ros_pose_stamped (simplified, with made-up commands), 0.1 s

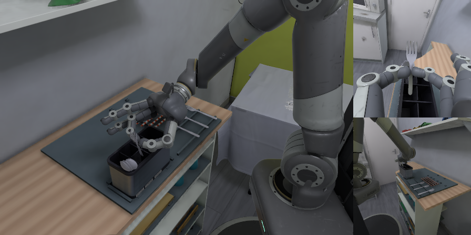R 487 -61 191, 60 72 -35, 79 -58 17, 0, tips 0 -15 158, 30 95 176, 0 9 161, -30 96 176. Base. Camera 404 475 681, -3 -80 -60, -100 2 2
pose: {position: {x: 0.4871, y: -0.0612, z: 0.1907}, orientation: {x: -0.710, y: -0.415, z: -0.535, w: 0.192}}
gripper: {position: 0.0001}
thumb: {thumb_x: 0.0000, thumb_y: -0.0146, thumb_z: 0.1578}
index: {index_x: 0.0303, index_y: 0.0951, index_z: 0.1762}
middle: {middle_x: 0.0000, middle_y: 0.0088, middle_z: 0.1606}
ring: {ring_x: -0.0303, ring_y: 0.0960, ring_z: 0.1760}
base: {forward: 0.0000, left: 0.0000, turn_left: 0.000}

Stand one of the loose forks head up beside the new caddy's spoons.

pose: {position: {x: 0.4877, y: -0.0660, z: 0.1634}, orientation: {x: -0.710, y: -0.413, z: -0.537, w: 0.194}}
gripper: {position: 0.0000}
thumb: {thumb_x: 0.0000, thumb_y: -0.0102, thumb_z: 0.1552}
index: {index_x: 0.0303, index_y: 0.0946, index_z: 0.1762}
middle: {middle_x: 0.0000, middle_y: 0.0014, middle_z: 0.1562}
ring: {ring_x: -0.0303, ring_y: 0.0948, ring_z: 0.1761}
